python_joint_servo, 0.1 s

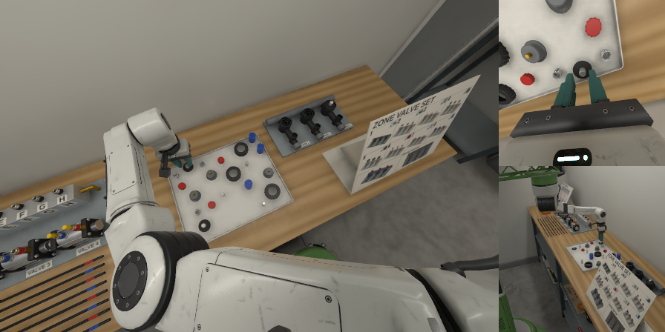R joints -65 64 91 61 -67 -77 16, 822 267 59, 0 0 -100, 26 97 1, 28. Torso joints 594. Base. Head -28 68. Camera 492 168 629, 33 -18 -93, -47 -88 0
arm.servo_j([-1.142, 1.122, 1.595, 1.068, -1.176, -1.337, 0.282])
arm.gripper.move(0.028)
torso.move(0.594)
base.move(0.000, 0.000, 0.000)
head.move(-0.490, 1.187)

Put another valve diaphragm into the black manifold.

arm.servo_j([-1.132, 1.106, 1.593, 1.035, -1.169, -1.319, 0.301])
head.move(-0.490, 1.185)
